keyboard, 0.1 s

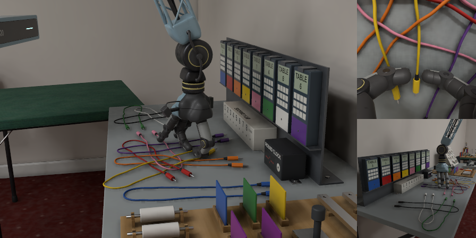R 30 407 1108, -2 100 4, -56 -5 83, 16, tips 0 -21 158, 30 123 159, 0 18 160, -30 123 159. Base. Camera 411, -1 27 96, 100 3 0

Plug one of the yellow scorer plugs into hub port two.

> x4 thumb 0 3 -1 middle 0 -3 0
